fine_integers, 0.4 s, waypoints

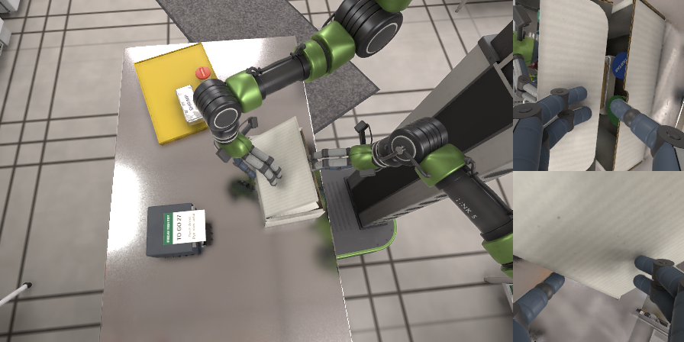R 411 8 98, -50 53 -68, -51 45 73, 76, tips 0 -46 145, 12 47 146, -12 46 146. L 273 11 115, 79 -23 -56, -58 -1 -82, 22, tips 0 22 145, 12 -21 147, -12 -14 145. Base. Camera 472 235 764, -7 -34 -94, -98 18 1
41100,843,9820,10602,-24358,-10815,7550,0,-4625,14535,1151,4679,14630,-1152,4590,14638,27271,1088,11541,-16055,17955,-10829,2209,0,2173,14520,1152,-2083,14675,-1151,-1409,14514,0,0,0

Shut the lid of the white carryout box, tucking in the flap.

41020,826,9770,10550,-24337,-10807,7420,0,-4495,14557,1151,4488,14726,-1152,4623,14638,27310,919,11632,-16104,18023,-10871,2726,0,2089,14543,1152,-2245,14551,-1152,-2490,14831,-34,7,0
